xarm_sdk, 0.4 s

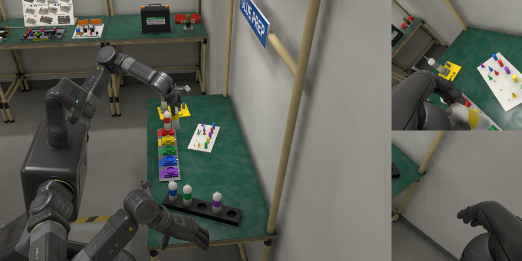R 450 -368 1022, 0 0 -100, 100 9 0, 96, tips 15 -12 123, 21 106 124, 4 106 125, -13 107 122, -28 104 102. L 469 359 998, 1 -1 -100, -36 -93 0, 26, tips 16 -25 124, 25 -64 125, 6 -68 125, -10 -43 56, -22 -42 51. Base. Camera 418 -1005 1898, 8 80 -60, 99 -11 0
right.set_servo_cartesian([450.0, -368.2, 1022.4, 179.9, 0.1, 95.3])
right.set_gripper_position(850)
right.move_thumb(15.0, -12.0, 123.1)
right.move_index(21.1, 105.6, 124.2)
right.move_middle(3.9, 106.3, 125.3)
right.move_ring(-12.5, 106.7, 121.6)
right.move_little(-28.1, 104.4, 102.2)
left.set_servo_cartesian([468.6, 359.4, 998.1, 179.9, -0.6, -21.1])
left.set_gripper_position(226)
left.move_thumb(15.8, -25.5, 124.3)
left.move_index(25.0, -64.4, 125.5)
left.move_middle(6.3, -67.6, 125.1)
left.move_ring(-10.5, -43.2, 55.6)
left.move_little(-22.2, -42.1, 51.1)
base.move(0.0, 0.0, 0.0)

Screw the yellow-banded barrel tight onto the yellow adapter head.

right.set_servo_cartesian([450.3, -367.6, 1022.5, 180.0, 0.1, 95.3])
left.set_servo_cartesian([436.6, 431.3, 926.9, 180.3, 0.2, 6.0])
left.set_gripper_position(94)
left.move_thumb(18.1, -47.4, 117.4)
left.move_index(22.6, -52.2, 121.6)
left.move_middle(5.9, -56.8, 121.2)
left.move_ring(-10.7, -43.5, 55.3)
left.move_little(-21.5, -41.2, 50.8)
base.move(0.0, 0.1, 0.0)
